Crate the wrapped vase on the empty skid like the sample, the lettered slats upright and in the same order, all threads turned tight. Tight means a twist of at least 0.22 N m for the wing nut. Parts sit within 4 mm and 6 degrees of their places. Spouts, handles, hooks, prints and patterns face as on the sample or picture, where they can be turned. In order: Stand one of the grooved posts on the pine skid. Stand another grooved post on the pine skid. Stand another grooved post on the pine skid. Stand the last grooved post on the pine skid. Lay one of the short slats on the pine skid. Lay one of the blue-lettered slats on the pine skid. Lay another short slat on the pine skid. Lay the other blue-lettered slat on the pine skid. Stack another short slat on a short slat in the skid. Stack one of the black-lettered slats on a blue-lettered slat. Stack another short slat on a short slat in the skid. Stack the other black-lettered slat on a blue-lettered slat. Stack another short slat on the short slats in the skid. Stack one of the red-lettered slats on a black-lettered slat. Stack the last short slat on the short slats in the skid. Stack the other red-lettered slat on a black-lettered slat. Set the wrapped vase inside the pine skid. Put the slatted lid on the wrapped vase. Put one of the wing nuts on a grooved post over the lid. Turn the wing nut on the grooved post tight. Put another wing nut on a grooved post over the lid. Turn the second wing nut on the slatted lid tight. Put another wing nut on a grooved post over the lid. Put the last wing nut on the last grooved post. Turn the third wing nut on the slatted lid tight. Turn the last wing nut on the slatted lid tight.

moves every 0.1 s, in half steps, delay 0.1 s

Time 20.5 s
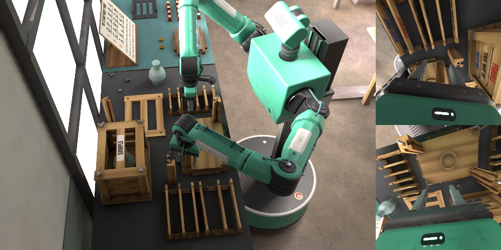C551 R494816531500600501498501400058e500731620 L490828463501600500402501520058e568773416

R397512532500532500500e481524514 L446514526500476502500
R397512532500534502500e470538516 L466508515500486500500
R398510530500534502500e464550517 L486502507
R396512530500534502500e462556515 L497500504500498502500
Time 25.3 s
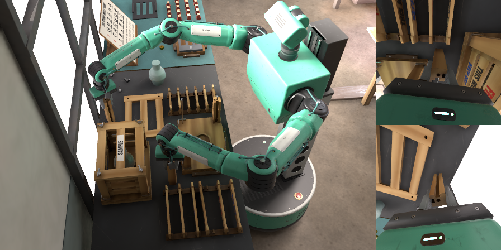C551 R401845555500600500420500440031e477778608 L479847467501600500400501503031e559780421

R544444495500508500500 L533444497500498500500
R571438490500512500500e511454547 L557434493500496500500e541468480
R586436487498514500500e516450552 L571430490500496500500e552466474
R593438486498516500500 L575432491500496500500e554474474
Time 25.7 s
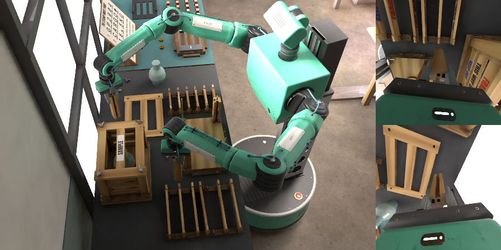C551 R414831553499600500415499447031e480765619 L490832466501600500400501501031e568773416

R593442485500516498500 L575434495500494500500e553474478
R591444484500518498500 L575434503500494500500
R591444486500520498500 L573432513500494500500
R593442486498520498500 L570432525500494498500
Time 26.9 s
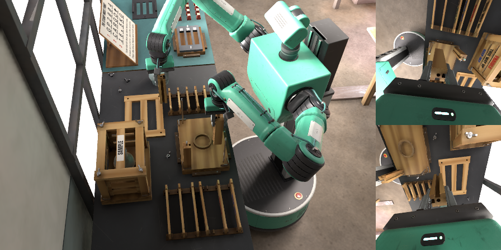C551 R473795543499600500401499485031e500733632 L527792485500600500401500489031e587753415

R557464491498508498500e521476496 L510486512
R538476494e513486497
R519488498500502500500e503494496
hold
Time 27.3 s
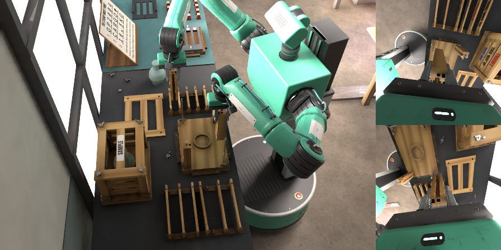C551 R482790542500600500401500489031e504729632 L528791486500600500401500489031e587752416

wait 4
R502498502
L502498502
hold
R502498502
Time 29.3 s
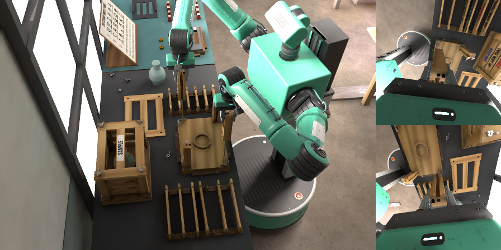C551 R490793543500600501401500489031e505728634 L535794487501600500401501490031e589753414

R502510502 L502508502
L504504503
hold
hold
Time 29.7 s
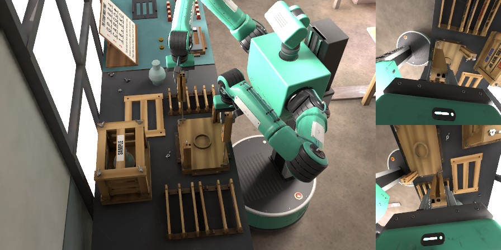C551 R490794543500600501401500489031e505729634 L535795487501600500401501490031e589754414

R502500502
R502502502 L502502502
R502518502e497502495 L502518502
R502538502e493508494 L502536500
R502556500e483516492 L502556500e496520491
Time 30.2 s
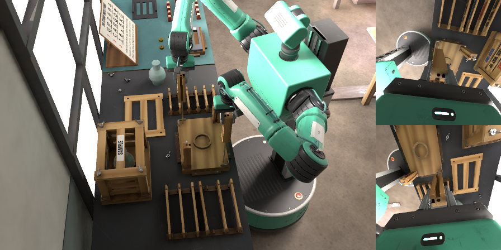C551 R490798543500600501401500489031e504729634 L535798487501600500401501489031e589756413

R502570500e478522489 L502570500e494524491
R502576502e476522487 L502576502e490530490
R502578502e476524487 L502576502e488534491
R502576502e477524485 L502576502e488534491
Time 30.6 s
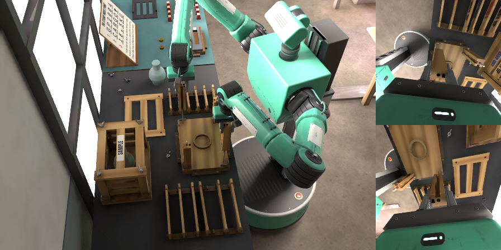C551 R490811543500600501401500489031e501733632 L535812487501600500401501489031e588760411

R502576502e475526483 L502576500e488534491
R502570502e477524481 L502568500e487532493
R502560502 L502558502e487528495
R504542503 L502544502e491520496
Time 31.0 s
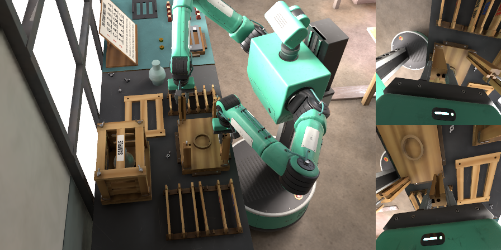C551 R490830543500600501401500489031e495739628 L535831487501600500401501490031e584768410

R502528502 L502528502
R502520500 L502518500
R502514500 L502516500
R502508502 L502508502
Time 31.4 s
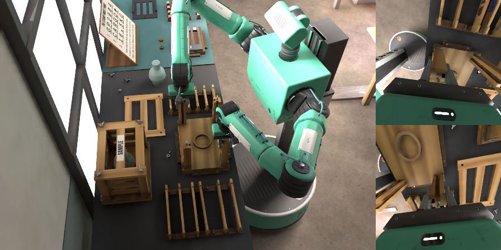C551 R490836543500600501401500489031e494740626 L535837487501600500401501490031e583770409

R502502502500500500514 L502500502500500500515
L502500502
hold
hold
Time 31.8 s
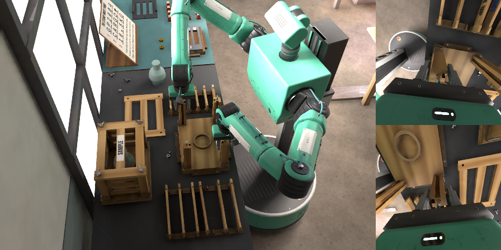C551 R490837543500600501401500489045e493741626 L535838487501600500401501489046e583771409

hold
hold
R502480500 L502480502
R502460500 L502460500
R502436502 L502436500
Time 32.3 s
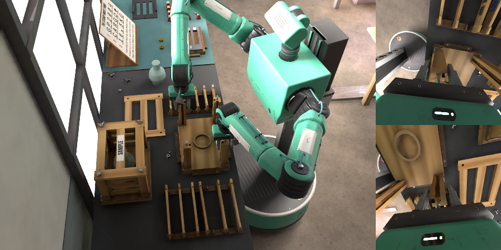C551 R490835543500600501401500489045e494740627 L535835487501600500401501490046e584769409

R502420502e521474519 L502422502e513466507
R502420502e521474515 L504422503e512464509
R502430502e518480512 L504430503e509472508
R500448500 L502450502e505482505
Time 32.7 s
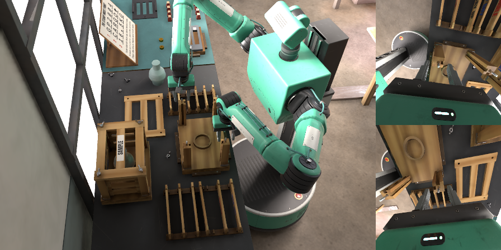C551 R490819543500600501401500489045e499734631 L535819487501600500401501489046e587762411

R500466500 L500468502
R502482500 L500484500
hold
hold
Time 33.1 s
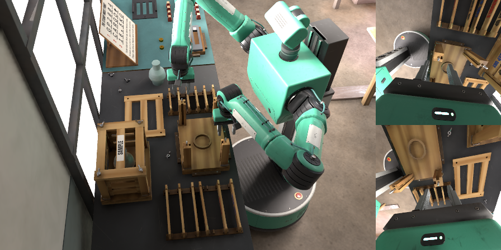C551 R490812543500600501401500489045e500733632 L535814487501600500401501490046e588761411

R502500502
L502498502
hold
hold
R502500502
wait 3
B496502500
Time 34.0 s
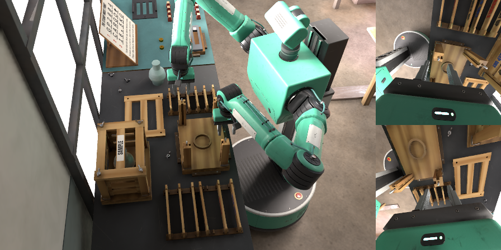C551 R490813543500600501401500489045e500733632 L535813487501600500401501489046e587761411

B486508501
B473515501
B462521501
B456524501
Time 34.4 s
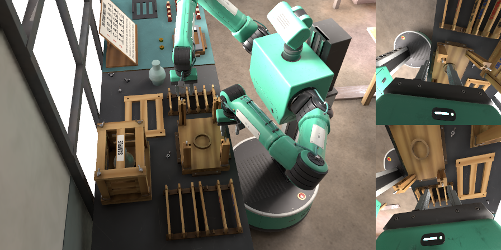C551 R498813542500600501401500489045e512733630 L543814486502600500401502489046e600760410

B456524502
B462521501
L494502501500500500500 B473515501
B487507500
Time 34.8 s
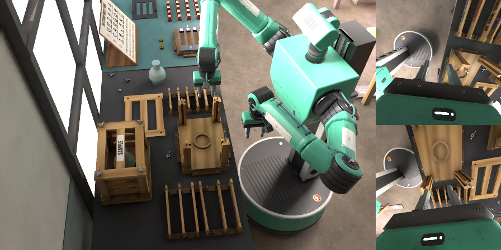C551 R519812539499600501401499489045e528733627 L564813483501600500401501489046e616761407

hold
hold
hold
hold
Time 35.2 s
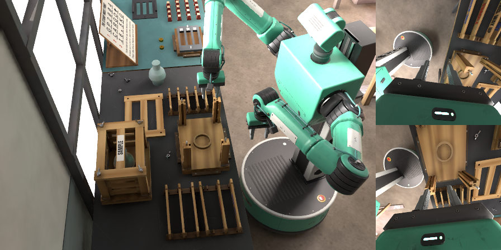C551 R520813538500600501401500489045e531733627 L566814482501600500401501489046e619761407

hold
hold
hold
R505506524 L484510490
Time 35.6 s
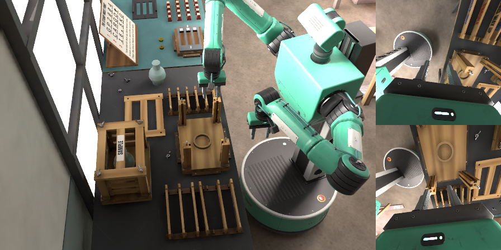C551 R521813538500600501401500489045e531733627 L567813482501600500401501489046e620761407

R513512548498500500500 L466520475
R518518573494500499500 L449530461
R520526592494500499500e515524597 L434540452e487528495
R523532599494500499500e517536606 L427546448e482528496
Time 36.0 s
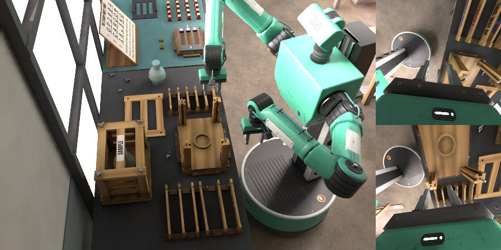C551 R524815547500600499401500489045e532735637 L560818477501600501401501489046e619765406

R525536597492500498483e509568614 L426546444500500502478e478530498
R522548590492500498500e501596615 L424546441e475530501
R518562579492500498500e504602599 L424546443e471526504
R516578562494500499500e502600578 L424546443e466526505
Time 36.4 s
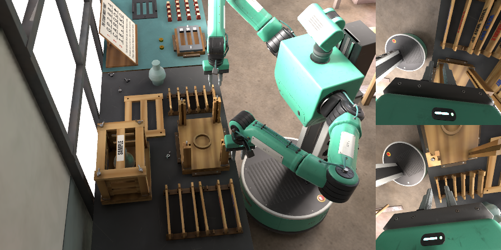C551 R529826570501600492401500488028e536755668 L541830463501600501401501489024e613772405

R513588546494500499500e499592555 L424546441e466524507
R509590526494500499500e493582535 L424546441
R505584513e486568518 L424546443
R503564505498502502500e487542501 L424546441
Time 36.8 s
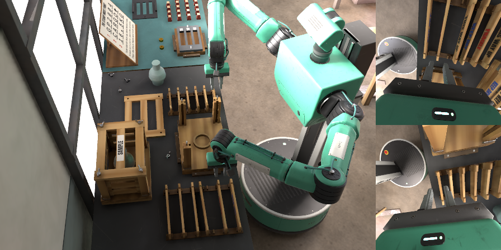C551 R530845579502599487401501489028e535773677 L525840450501600501401501489024e605777408

R504540501 L426546442
R504518499498500500500 L431542447499502504500
L438536454
L454526466
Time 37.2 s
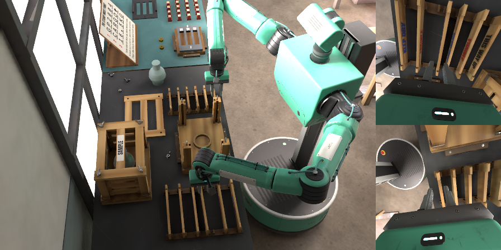C551 R531853579502599486401500489028e534776677 L511850439501600501401501489024e598783411

L470516479
L486506489
hold
hold
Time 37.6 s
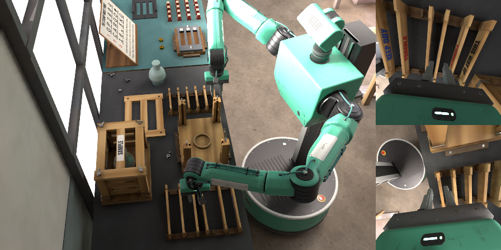C551 R531853579502599486401500489028e534776677 L503854434500600500401500490024e594786413

hold
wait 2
R502498498
hold
R502498498
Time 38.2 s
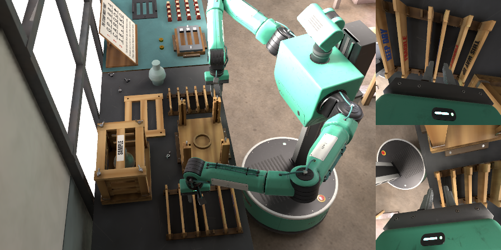C551 R531853579502599486401500489028e534776677 L503854434500600500401500490024e594786413

hold
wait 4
R498512500502500502500
R496528499e486520489
R496538499e486530491
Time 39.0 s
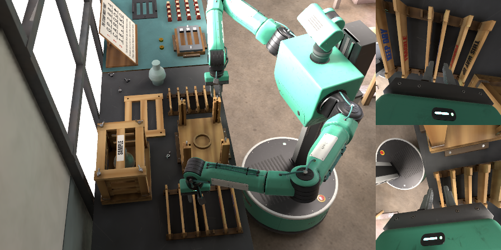C551 R530856579501599487401500489028e532778676 L503854434500600500401500490024e594786413

R498540500e487528493
R500532500
R502522500
hold
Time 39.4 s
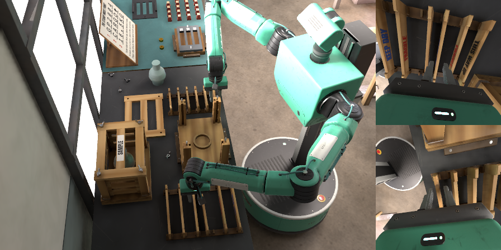C551 R529863578501599487401500489028e531782675 L503854434500600500401500490024e594786413

hold
R502498500
R502498500500500502472
hold
hold
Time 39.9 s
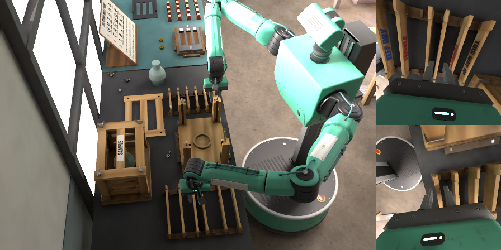C551 R529864578501599486401499489025e531782675 L503854434500600500401500490024e594786413

hold
hold
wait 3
R502480500
R502458498500502500500
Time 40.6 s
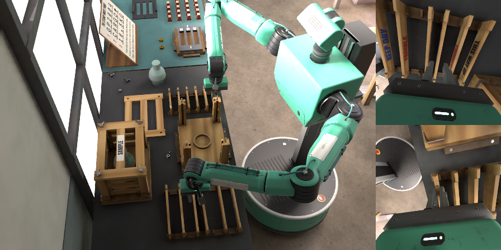C551 R529862578500599486401499489008e531782675 L503854434500600500401500490024e594786413

R500434498500514500500
R497414495500528500500e512466502
R492404488500544498500e507454493
R486406479500556498500
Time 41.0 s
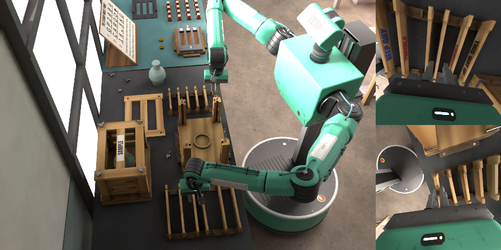C551 R529848578498599486400499504008e533778677 L503854434500600500401500490024e594786413

R477414471502562500500
R471424463502564500500
R468434457500566500500e482444447
R465440452500566500500e481444443
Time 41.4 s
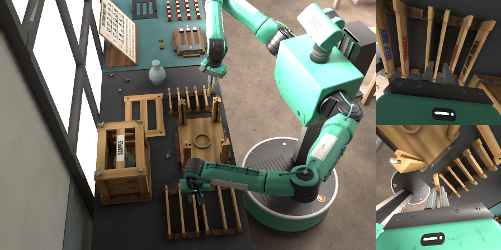C551 R523830571493599489413499550008e532767671 L503854434500600500401500490024e594786413

R460446449500564502500e481446435
R456452444500564502500e480450428
R455454442500564500500e483452423
R453454439500564500500
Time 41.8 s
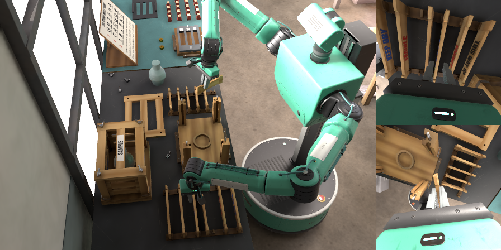C551 R512817557488599494453500588008e527752653 L503854434500600500401500490024e594786413

R457458442500556502500
R462466447500544502500
R471480461498528502500
R483494476500516502500
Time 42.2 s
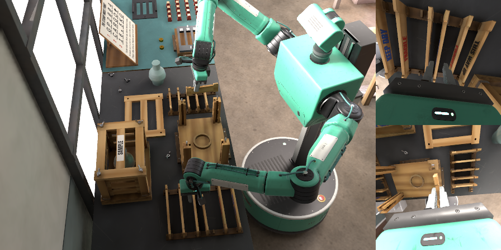C551 R504810546486599498485500599008e525746639 L503854434500600500401500490024e594786413

R492500490500508500500
R498498498
hold
hold
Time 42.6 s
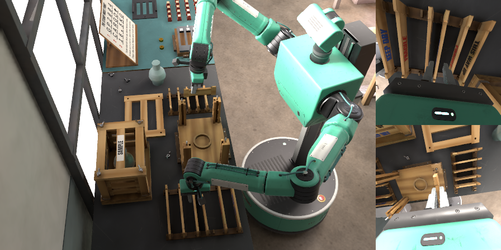C551 R502810544486599499489500599008e525745636 L503854434500600500401500490024e594786413

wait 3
R503498505
hold
R502498502
hold
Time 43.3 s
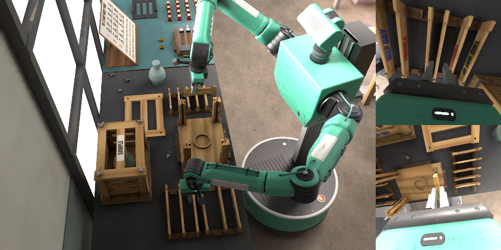C551 R503810545486599499489500599008e525745637 L503854434500600500401500490024e594786413

hold
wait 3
R502514500500502502500
R502530500
R500536500e492508490
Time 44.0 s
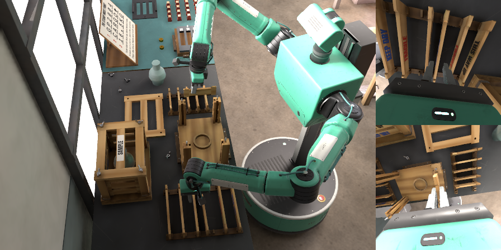C551 R503813544486599499490500599008e524747636 L503854434500600500401500490024e594786413

R500534500500502500500
R502526500
R504516503
R502512502
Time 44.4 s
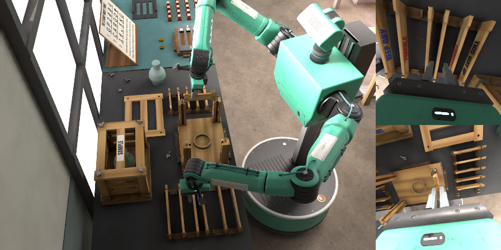C551 R502819544486599499490500600008e523747636 L503854434500600500401500490024e594786413

R502510502
hold
hold
R502498500
